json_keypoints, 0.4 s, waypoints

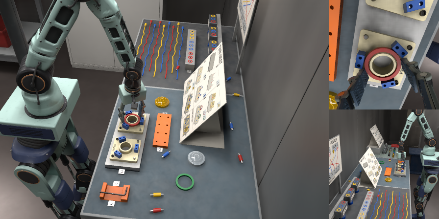R 322 130 72, -8 11 -99, -87 -49 1, 69. Base. Camera 506 -760 1001, -3 71 -70, 99 9 4
{"arm": {"points": [331.1, 115.8, 190.5, 360.6, 151.6, 71.2, 282.8, 107.5, 72.2]}, "base": [0.0, 0.0, 0.000]}

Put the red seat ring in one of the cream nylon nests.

{"arm": {"points": [331.3, 115.7, 181.8, 353.9, 147.7, 62.6, 290.2, 111.6, 63.4]}}
